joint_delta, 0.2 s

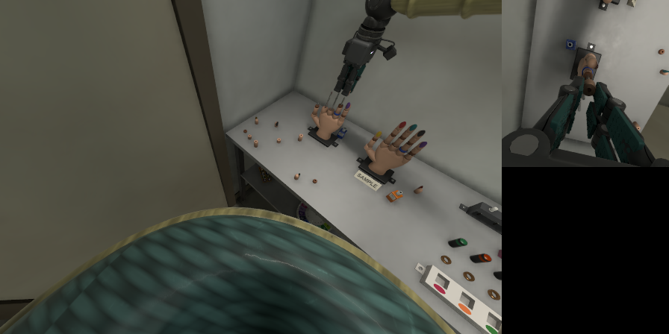R joints 125 23 58 92 -57 -75 -12, 776 -31 1004, -1 0 -100, -92 40 1, 16. Torso joints 530. Camera 115 29 1366, 51 23 -83, 41 -91 0

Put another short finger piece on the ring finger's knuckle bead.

R499501497503498505501484
